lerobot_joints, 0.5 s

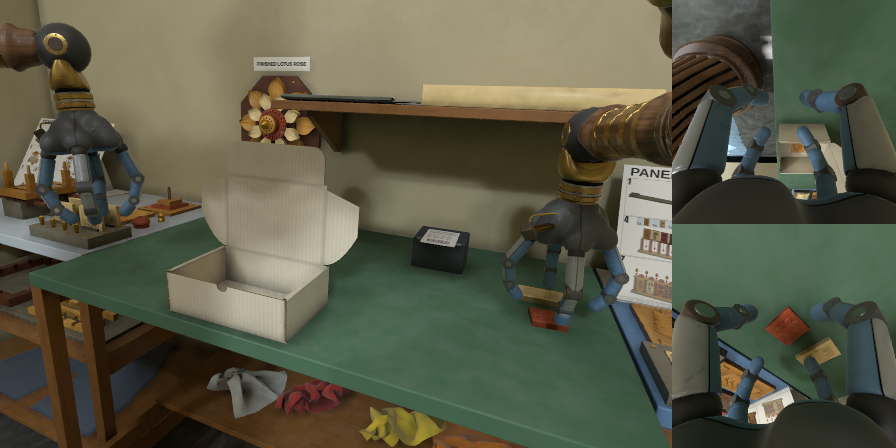R joints 58 57 -82 71 56 -80 5, 755 -494 56, 10 0 -100, 99 11 10, 105, tips 0 -62 179, 62 0 179, 0 62 179, -62 0 179. L joints 80 65 -106 127 66 -87 -85, 491 301 156, 0 -14 -99, 70 71 -10, 68, tips 0 44 179, 43 0 179, 0 -44 179, -43 0 178. Torso joints 414. Base. Camera -14 -394 360, 89 38 -27, 40 -91 4
{"right_j1.pos": 58.3, "right_j2.pos": 57.1, "right_j3.pos": -82.3, "right_j4.pos": 70.5, "right_j5.pos": 55.6, "right_j6.pos": -79.9, "right_j7.pos": 5.2, "right_grip.pos": 54, "right_thumb_x.pos": 0.0, "right_thumb_y.pos": -62.0, "right_thumb_z.pos": 178.8, "right_index_x.pos": 62.0, "right_index_y.pos": -0.2, "right_index_z.pos": 179.0, "right_middle_x.pos": 0.1, "right_middle_y.pos": 62.2, "right_middle_z.pos": 179.0, "right_ring_x.pos": -62.2, "right_ring_y.pos": 0.0, "right_ring_z.pos": 179.0, "left_j1.pos": 80.0, "left_j2.pos": 65.4, "left_j3.pos": -105.6, "left_j4.pos": 126.6, "left_j5.pos": 66.5, "left_j6.pos": -86.7, "left_j7.pos": -84.8, "left_grip.pos": 35, "left_thumb_x.pos": 0.0, "left_thumb_y.pos": 43.7, "left_thumb_z.pos": 178.8, "left_index_x.pos": 43.4, "left_index_y.pos": 0.2, "left_index_z.pos": 179.3, "left_middle_x.pos": 0.0, "left_middle_y.pos": -44.3, "left_middle_z.pos": 179.1, "left_ring_x.pos": -43.4, "left_ring_y.pos": 0.3, "left_ring_z.pos": 178.4, "t1.pos": 413.9, "forward.pos": 0.0, "left.pos": 0.0, "turn_left.pos": 0.0}

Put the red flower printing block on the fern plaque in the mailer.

{"right_j1.pos": 58.1, "right_j2.pos": 57.1, "right_j3.pos": -82.3, "right_j4.pos": 70.6, "right_j5.pos": 55.5, "right_j6.pos": -79.9, "right_j7.pos": 5.4, "right_grip.pos": 53, "right_thumb_x.pos": 0.0, "right_thumb_y.pos": -61.8, "right_thumb_z.pos": 178.8, "right_index_x.pos": 62.0, "right_index_y.pos": -0.4, "right_index_z.pos": 179.1, "right_middle_x.pos": 0.2, "right_middle_y.pos": 61.9, "right_middle_z.pos": 178.9, "right_ring_x.pos": -61.8, "right_ring_y.pos": 0.1, "right_ring_z.pos": 179.0, "left_j1.pos": 80.0, "left_j2.pos": 65.4, "left_j3.pos": -105.6, "left_j4.pos": 126.6, "left_j5.pos": 66.5, "left_j6.pos": -86.7, "left_j7.pos": -84.8, "left_grip.pos": 35, "left_thumb_x.pos": 0.0, "left_thumb_y.pos": 43.7, "left_thumb_z.pos": 178.8, "left_index_x.pos": 43.9, "left_index_y.pos": 0.2, "left_index_z.pos": 179.5, "left_middle_x.pos": 0.0, "left_middle_y.pos": -44.2, "left_middle_z.pos": 179.2, "left_ring_x.pos": -43.0, "left_ring_y.pos": 0.0, "left_ring_z.pos": 178.3, "t1.pos": 413.9, "forward.pos": 0.1, "left.pos": 0.0, "turn_left.pos": 0.0}
